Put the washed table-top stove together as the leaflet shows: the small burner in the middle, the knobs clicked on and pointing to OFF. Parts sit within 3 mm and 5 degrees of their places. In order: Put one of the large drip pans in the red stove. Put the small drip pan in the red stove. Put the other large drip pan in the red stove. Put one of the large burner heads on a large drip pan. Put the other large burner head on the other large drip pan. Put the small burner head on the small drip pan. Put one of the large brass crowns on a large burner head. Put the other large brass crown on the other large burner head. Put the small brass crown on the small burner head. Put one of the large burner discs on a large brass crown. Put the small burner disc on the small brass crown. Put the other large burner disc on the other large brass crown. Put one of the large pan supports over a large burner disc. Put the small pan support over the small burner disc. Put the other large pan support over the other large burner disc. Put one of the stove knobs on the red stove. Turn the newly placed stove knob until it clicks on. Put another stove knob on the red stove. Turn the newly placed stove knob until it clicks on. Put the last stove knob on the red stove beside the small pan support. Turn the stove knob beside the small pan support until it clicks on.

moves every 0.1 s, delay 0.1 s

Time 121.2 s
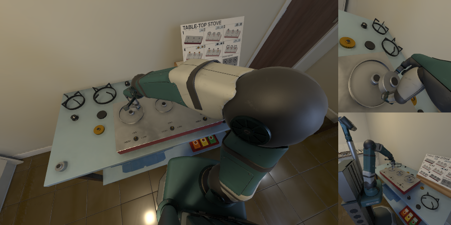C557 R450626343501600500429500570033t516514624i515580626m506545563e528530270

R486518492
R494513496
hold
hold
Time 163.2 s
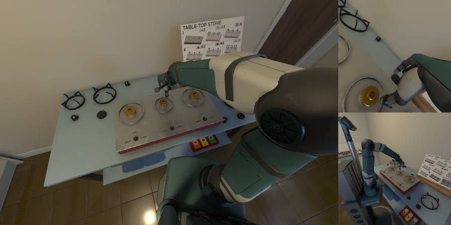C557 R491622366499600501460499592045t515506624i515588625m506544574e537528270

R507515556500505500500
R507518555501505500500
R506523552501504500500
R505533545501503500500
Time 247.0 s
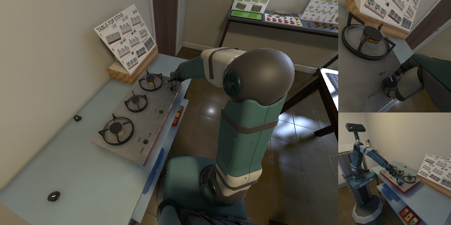C557 R505637387495600499482500598015t515526624i515568625m507544572e535535289

Rm500500497
Rm500500497
Rm500500497
hold
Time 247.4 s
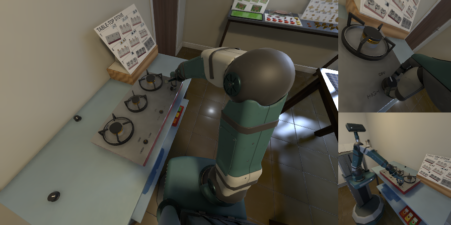C557 R505636387495600499482500598015t515526624i516568625m507544568e535535289

R500500500m500500497
hold
Rm500500497
hold
Rt500508498i500492498m500501499
Rt500503499i500496499
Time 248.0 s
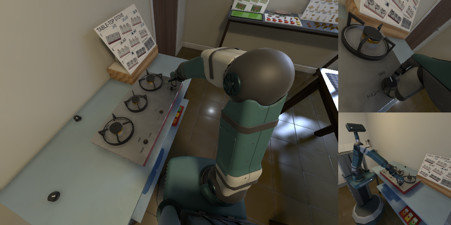C557 R505636387495600499482500598015t515526624i515567625m507545563e535535289

Rt500499500i500501500m500500501
Rt500497500i501503500
Rt500496500i501505500
Rt500493500i500507500m500499504
Rt500495500m500499507
Ri499503500m500499507
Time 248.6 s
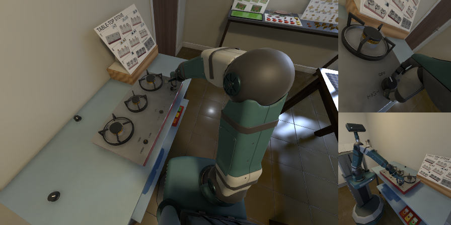C557 R505636387495600499482500598024t515519624i516574625m507544566e535535289

R500499499m499500506
R500489499
R498475499500499500500
R489463497501496499500
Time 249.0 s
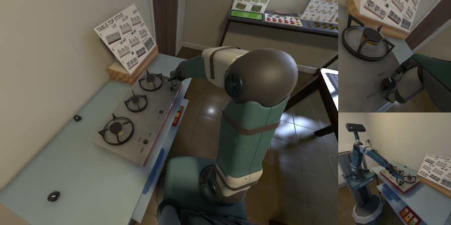C557 R505633386495600499482500598027t515518624i515576625m506543573e535534288

R478459494501492498500m500500501
R466469490502487496500
R457483486504483496500
R451494484504482496500
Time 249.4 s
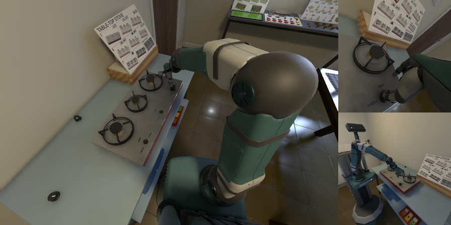C557 R495620384499600501468498595027t515518624i515576625m506543574e535532281

R449499483504482496500
R448500483505481496500
R447501483505481496500
R446500483505481496500
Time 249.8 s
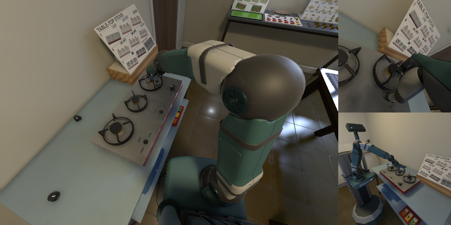C557 R475619378504600509444495583027t515518624i515576625m506543574e531532280

R446500482506482496500
R446501481506482497500
R445500481506482497500
R444501481506482497500
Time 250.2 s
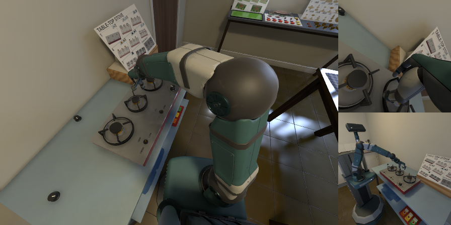C557 R454619372507598518424493565027t515518624i515576625m506543574e524533281

R444500480507482497500
R444500480507482497500
R444500480508482497500
R443501480508482497500
